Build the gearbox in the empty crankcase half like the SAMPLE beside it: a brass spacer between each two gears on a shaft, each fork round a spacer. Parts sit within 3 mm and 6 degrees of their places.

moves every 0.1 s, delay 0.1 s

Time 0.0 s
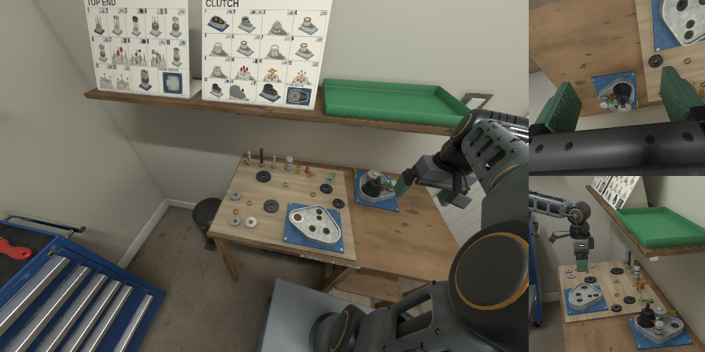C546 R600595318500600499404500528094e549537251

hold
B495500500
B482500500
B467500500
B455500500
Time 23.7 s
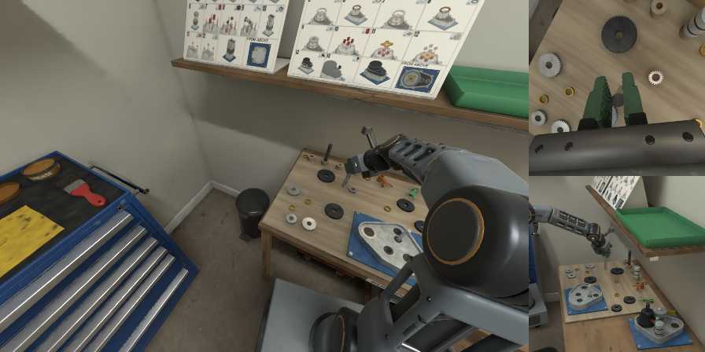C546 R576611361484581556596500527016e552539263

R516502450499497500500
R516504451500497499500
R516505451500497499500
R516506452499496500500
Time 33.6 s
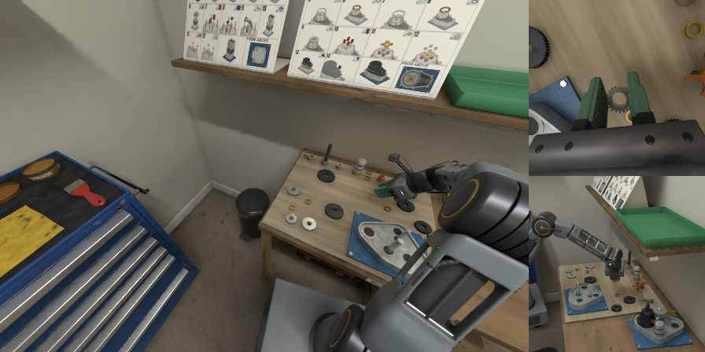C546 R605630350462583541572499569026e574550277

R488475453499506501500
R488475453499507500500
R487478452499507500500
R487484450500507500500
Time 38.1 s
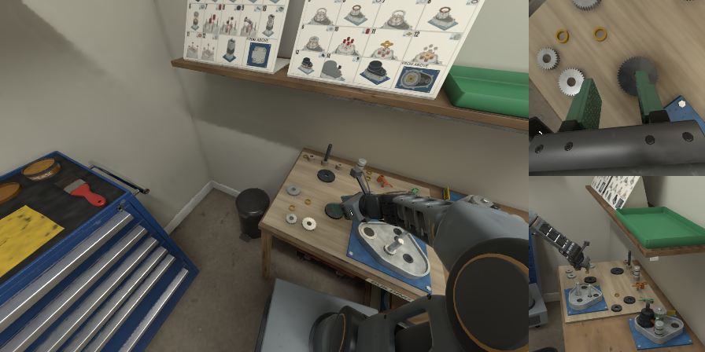C546 R559628336466575556586500552043e546537248

R465516533503500502500
R469514530503500502500
R474512526503500502500
R481509519
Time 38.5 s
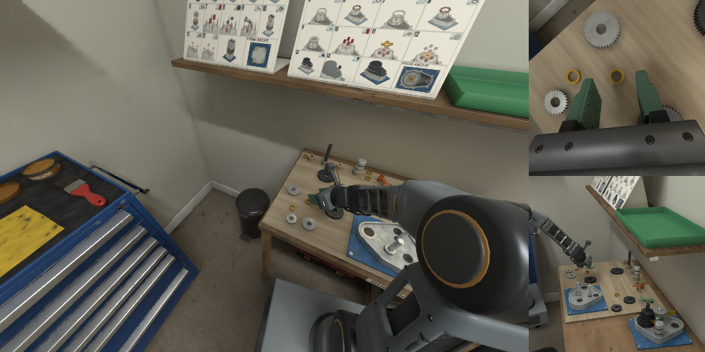C546 R544634351464572559585500552043e548538260

R488506512
R494503506
hold
hold
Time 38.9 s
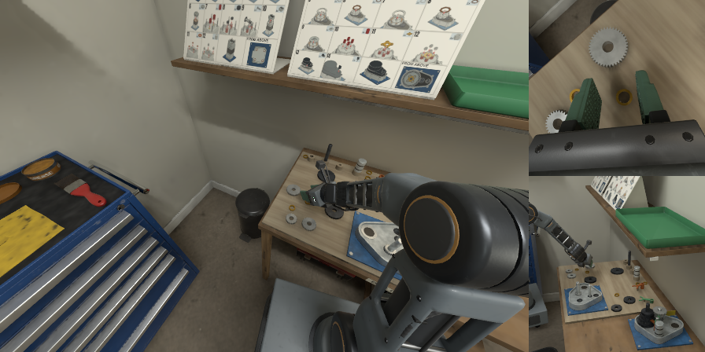C546 R540636355463571560585500552043e548540266

R501511500
R502522501
R502522502
R501516501
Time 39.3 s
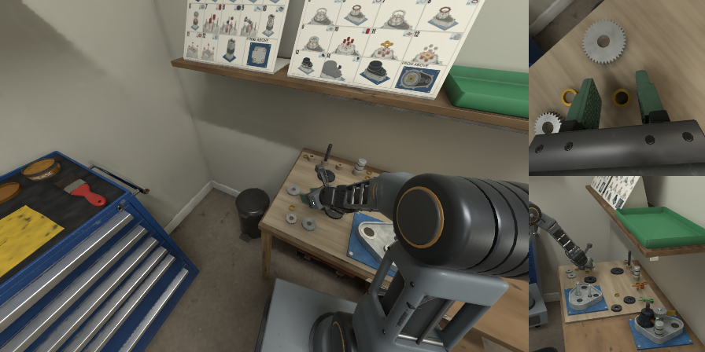C546 R540642355463571560585500552043e549541270

R500509500
hold
R500499499501499500500
hold
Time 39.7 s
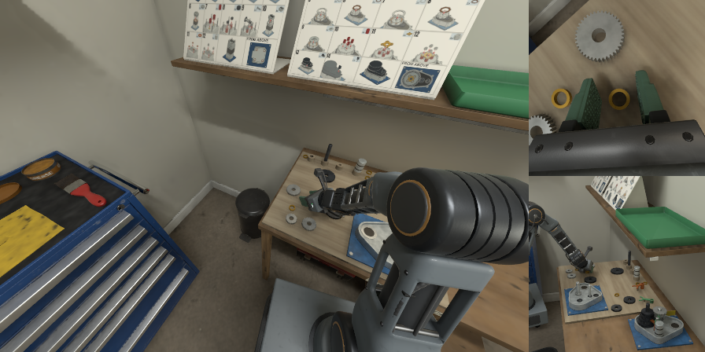C546 R540646356463571560585500552043e549543274

R500500500500500500500
R500500501500500500460
R500500500500500500460
R500500500500500500460
hold
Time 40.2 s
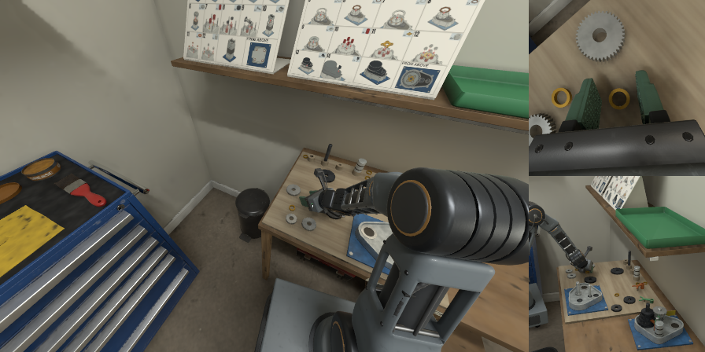C546 R540646355463571560585500553043e549543274

R500500500500500500460
hold
hold
hold
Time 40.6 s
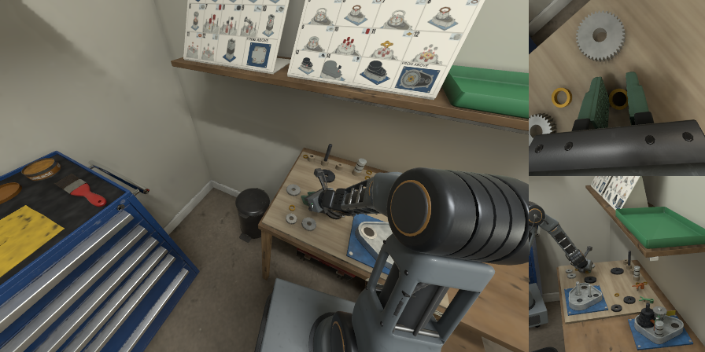C546 R540646355463571560585500553023e549543274

R501498500
R503489497
R507479493
R518476483
R528478474
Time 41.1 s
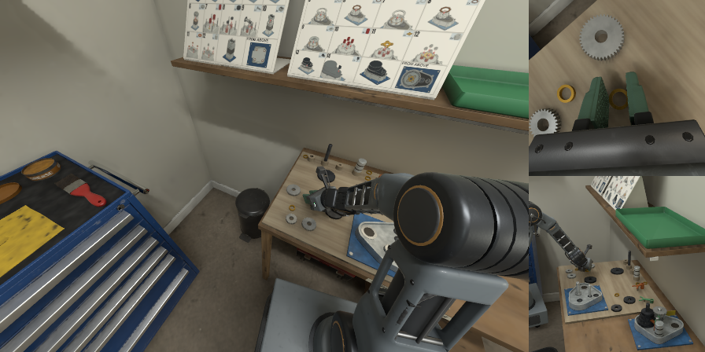C546 R542641354463571560585500553023e549541269

R532479468
R532480468499501500500
R533479468
R533479469
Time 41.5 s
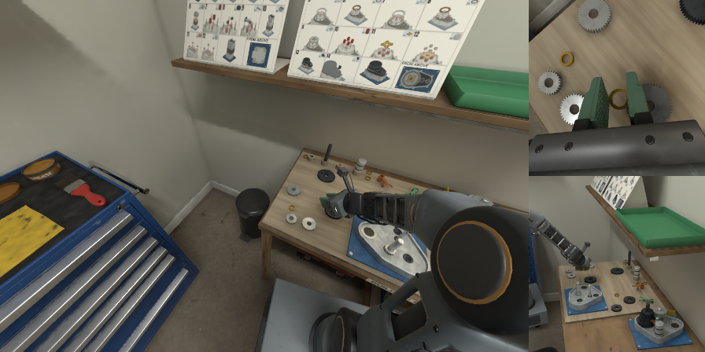C546 R555631341463571561585500552023e548537254

R532479469
R532480469
R533480468
R533482468
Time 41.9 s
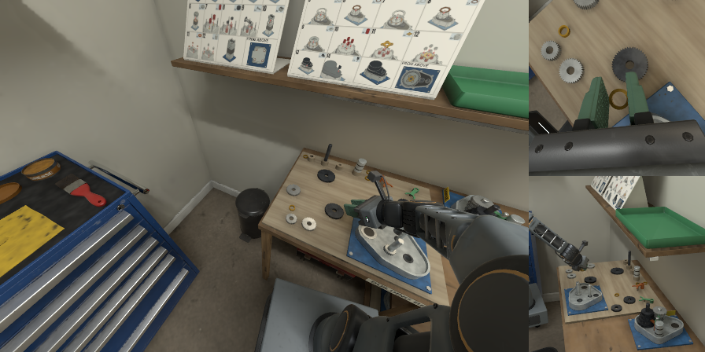C546 R569621327463571561586500552023e543536243

R534487467
R535493467500501499500
R532501471
R527506475
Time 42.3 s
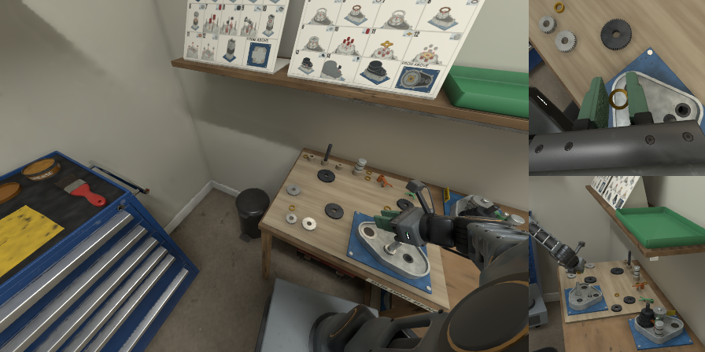C546 R584615312464571561586500551023e540537242

R520507482
R513506489
R506503495
hold
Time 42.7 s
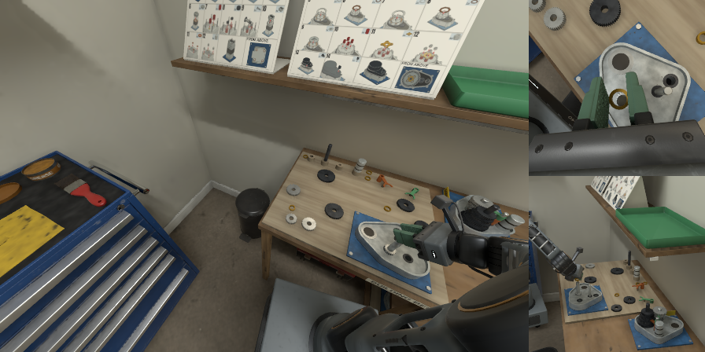C546 R593618303464571561586500551023e545536244

R500500500
hold
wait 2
R500502501
R500504501
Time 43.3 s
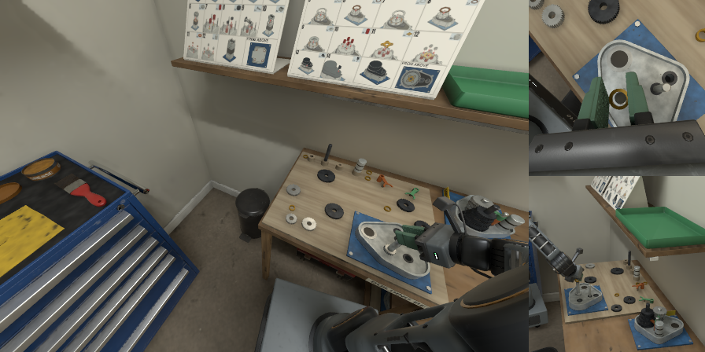C546 R593618303464571561586500551023e545536244

R501507500
R501510500
R500515500
R499521500
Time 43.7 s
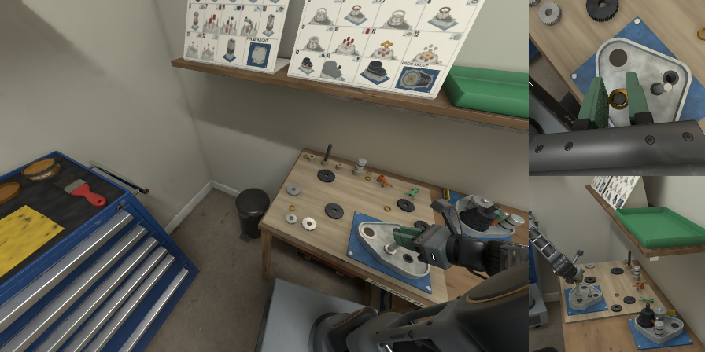C546 R593621303464571561586500551023e547537245

R500524500
R500525500
R500520500
R500514500
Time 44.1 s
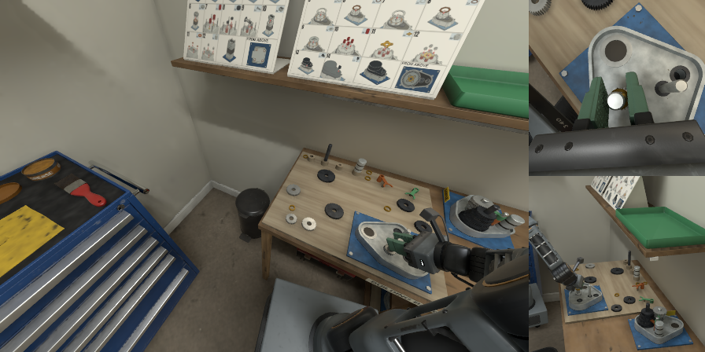C546 R593631303464570561586500551023e554537248

R500507500
hold
hold
R500500500499500500510
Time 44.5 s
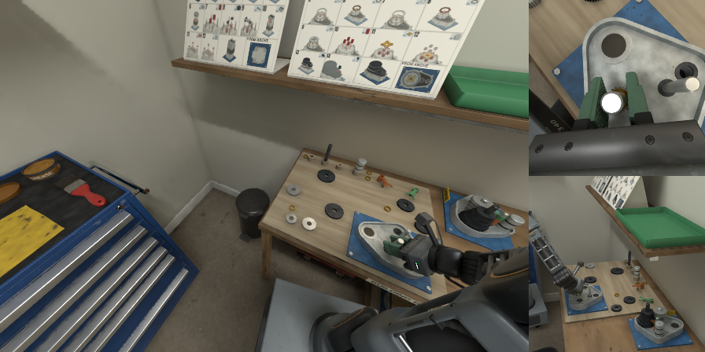C546 R593635303464570561586500551023e557538250

hold
R500499500500500500500
R500496500
R500487500
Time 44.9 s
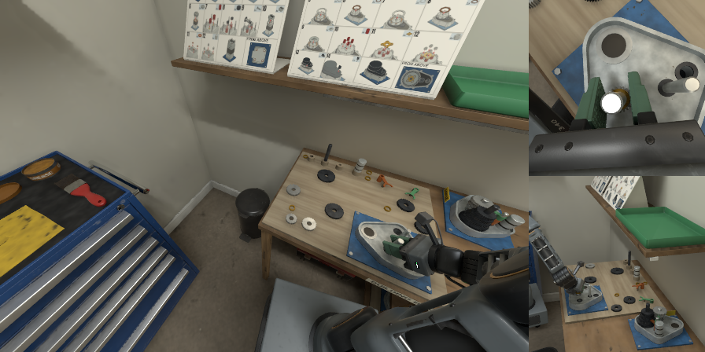C546 R593634303464571561586500551032e557538250

R500476500
R499463502
R498457507
R495465523499500500500
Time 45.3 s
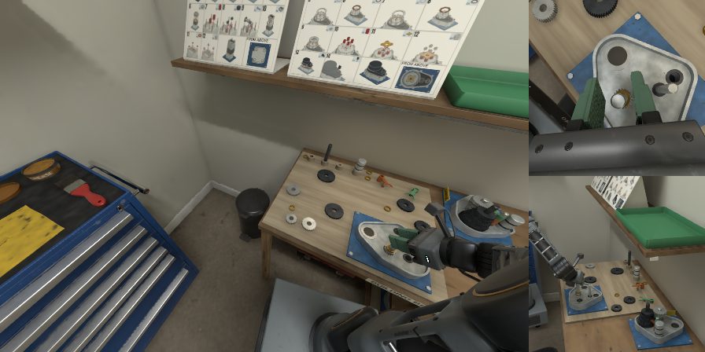C546 R593622304464571561586500551033e549537246

R492477539499499499500
R490485547499499499500
R489489548498500499500
R489492549
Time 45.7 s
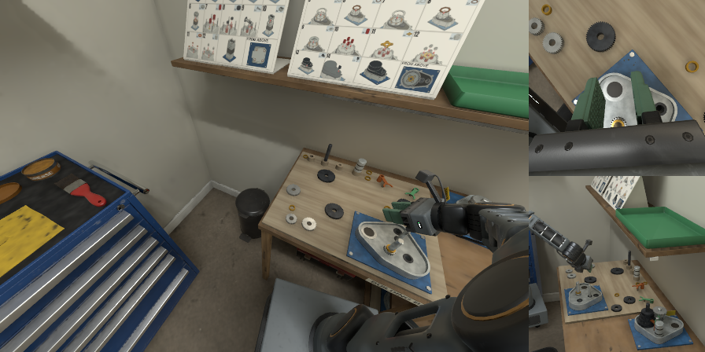C546 R590612321465573559586500551033e546536245

R489494550499500499500
R489495550499499499500
R489496550499499499500
R490497550498500499500
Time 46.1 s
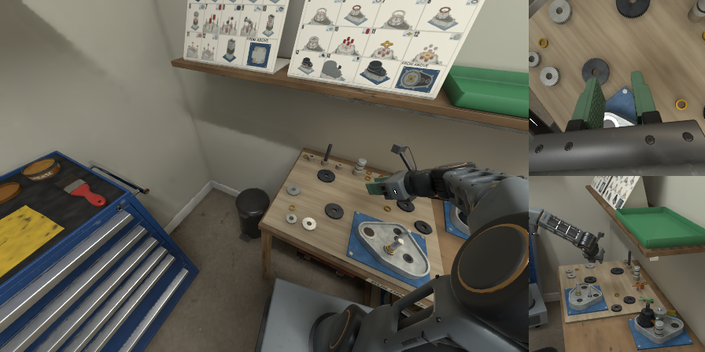C546 R585609343466575556585500552033e552537253

R489497551
R489499551499500499500
R489501550499500499500
R490504550499500499500
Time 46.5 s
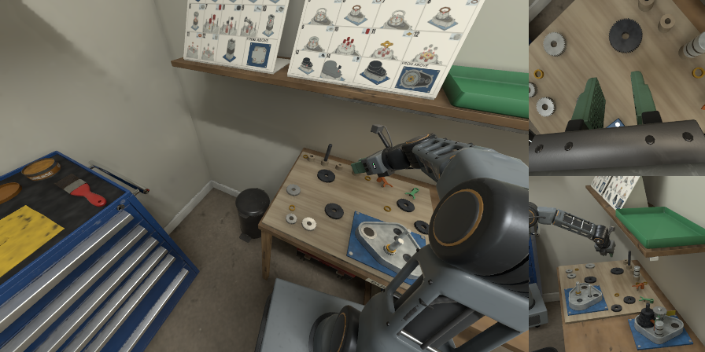C546 R580608365467577554585500553033e557541266

R490506551498500499500
R489507550498499499500
R489507550499499499500
R490507550499500499500
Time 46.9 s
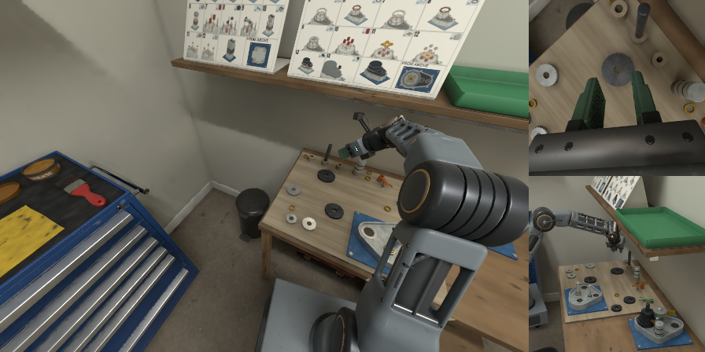C546 R576610387467580551585501553033e560548282

R490508549499500499500
R490507545499500499500
R491506539499500499500
R494505528
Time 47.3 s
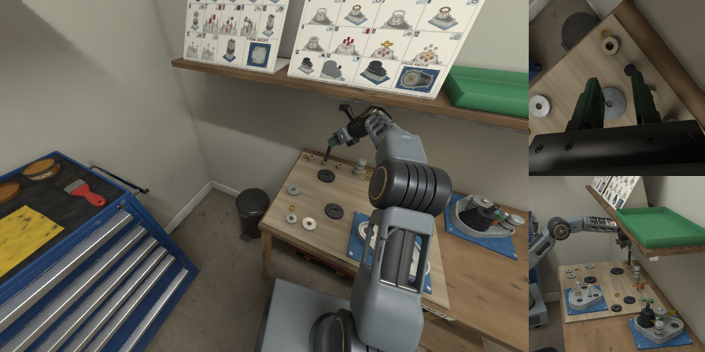C546 R572612407469581549584500554033e562562300

R496504518500500500500
R498502509
R500501503
hold
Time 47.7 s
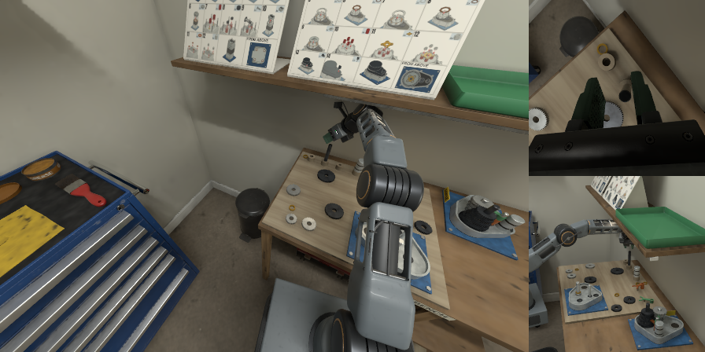C546 R570614414469582548584500554033e562572308

hold
R503512501
R505522502
R504523502
R501518500
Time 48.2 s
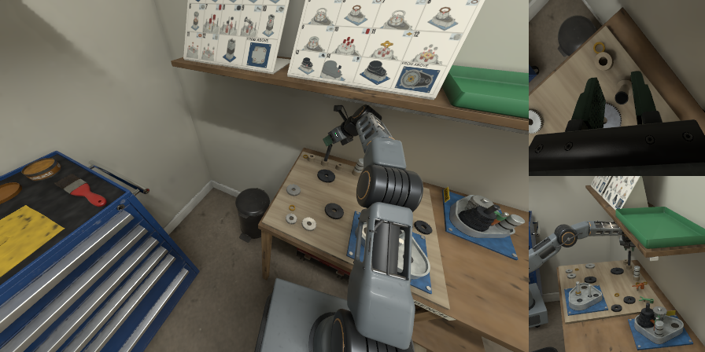C546 R571619414469582549584500554033e563574308

R500510499
hold
hold
hold
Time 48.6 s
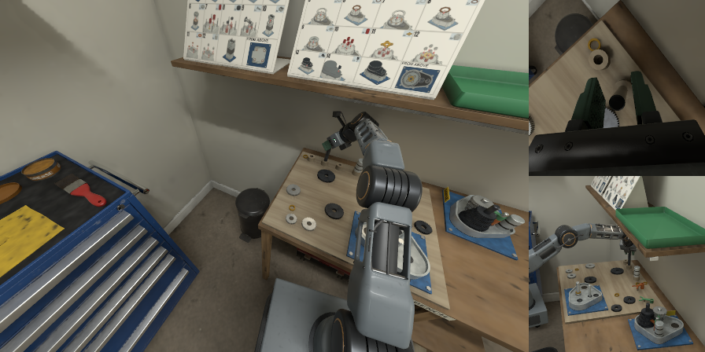C546 R572624414469582549584500553033e563574309

hold
R500500500500500499467
hold
hold
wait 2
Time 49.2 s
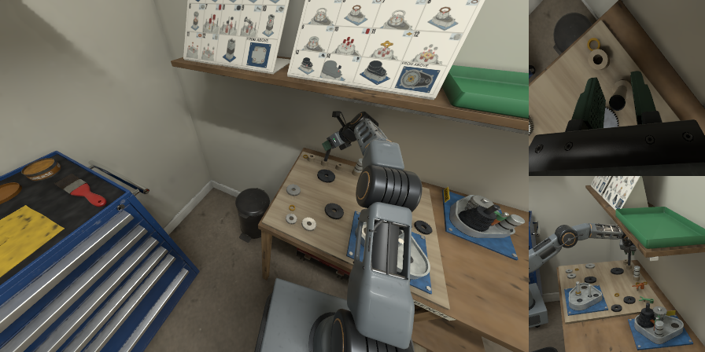C546 R572624414470582549584499554029e563574309

hold
hold
hold
R500493500
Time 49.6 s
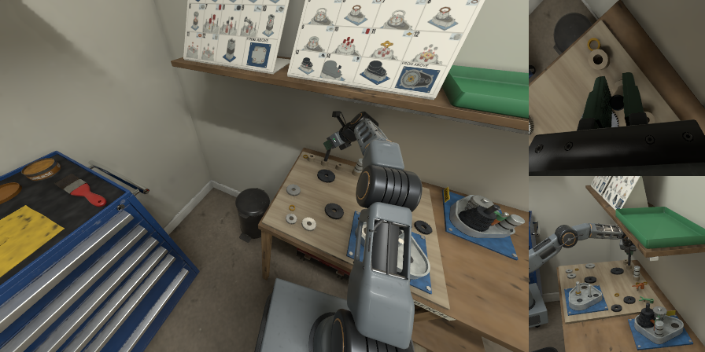C546 R572624414470582549584500554016e563574309

R500480500
R502472491
R507475476
R511483462
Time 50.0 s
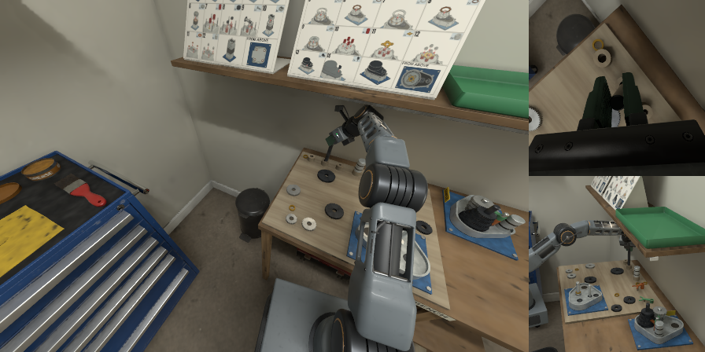C546 R572616411470582549585499553016e563571307

R512492453
R511498450
R510498449499501500500
R509498449
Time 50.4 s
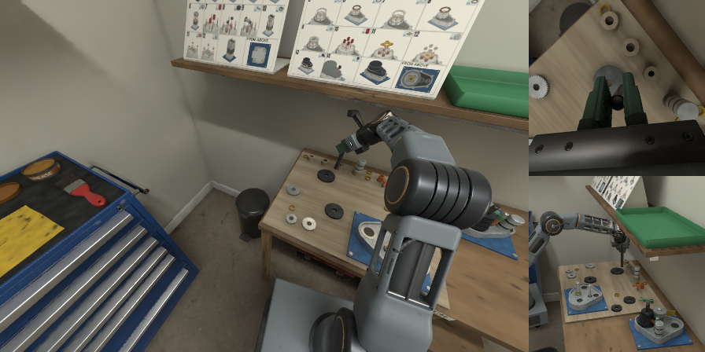C546 R577612391470582549585499553016e562554291

R508498449
R508498448
R507498448
R507498448
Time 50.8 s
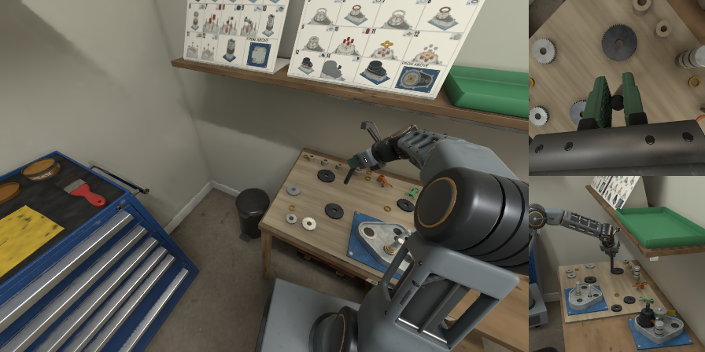C546 R580611368470582549585500552016e559544273

R508497449
R509497449
R510498449500501500500
R512498449
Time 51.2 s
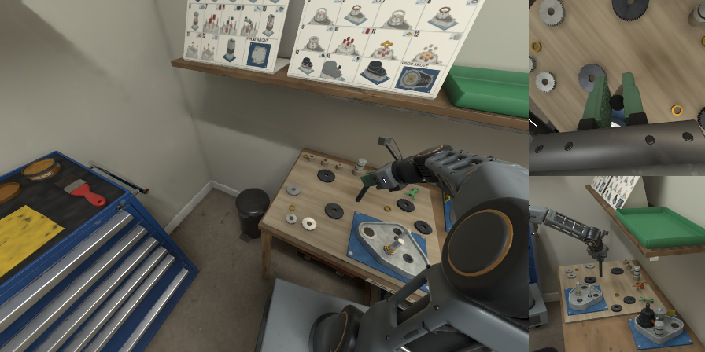C546 R584610345470582549585500552016e553538257

R516497451
R520496452499500500500
R523496454
R525497453
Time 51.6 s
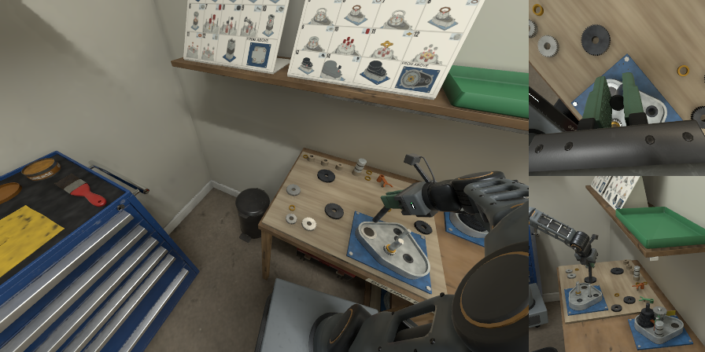C546 R591609323470581550586500551016e547537246

R526497455
R526499457
R523504462
R517509472499501500500
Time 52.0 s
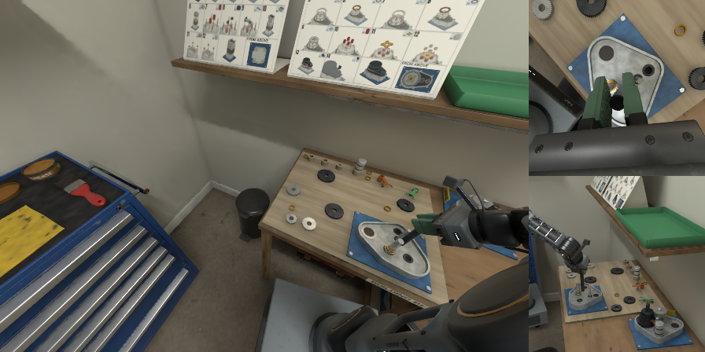C546 R601608303470581550586500551016e544536244

R510512485
R505510494
R502505498
hold
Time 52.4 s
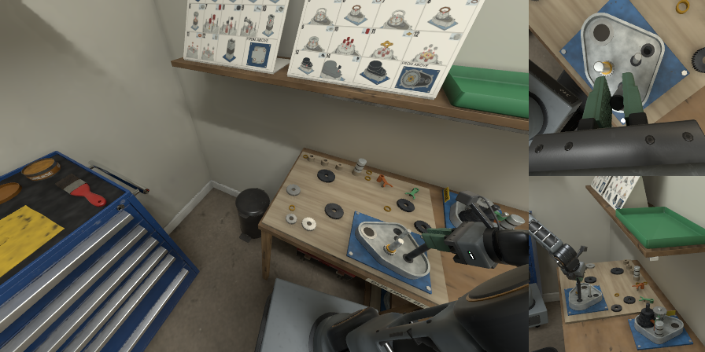C546 R605612297471582550586500551016e546537245

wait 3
R500500500
R501503500
R501505500
R501505499
